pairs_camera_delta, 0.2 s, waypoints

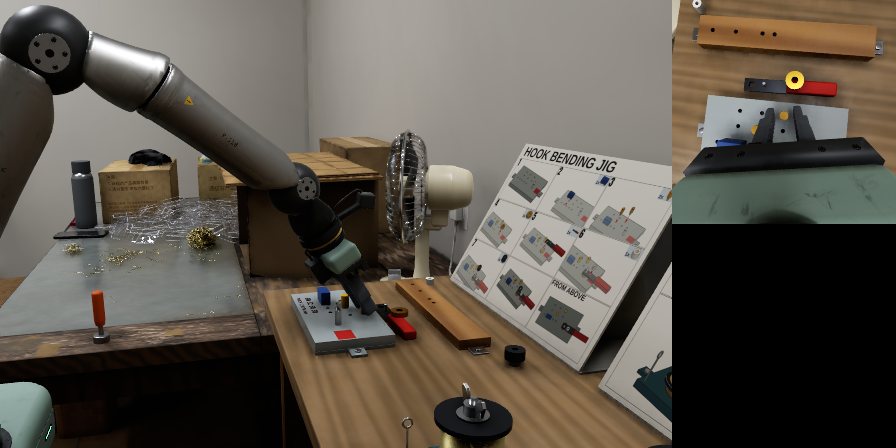R 44 126 992, 47 79 38, 40 19 -90, 26. Base. Camera 374, -1 -98 -21

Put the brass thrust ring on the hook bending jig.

position x=-2 y=-11 z=-4 | base forward=+0 left=+0 turn_left=+0.0
